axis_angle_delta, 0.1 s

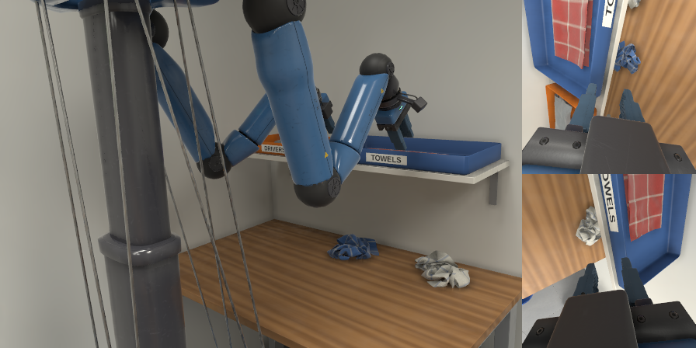R 536 -229 445, 59 0 -81, 81 0 59, 36. L 535 11 445, 58 0 -81, -81 0 -58, 36. Camera -565 -806 623, 69 69 -20, 70 -71 -5

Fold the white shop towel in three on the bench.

right position: -0.1 -0.1 -0.4; rotation: 0.60 0.39 -0.70 0.4
left position: -0.1 0.2 -0.4; rotation: 0.11 -0.87 0.47 0.1
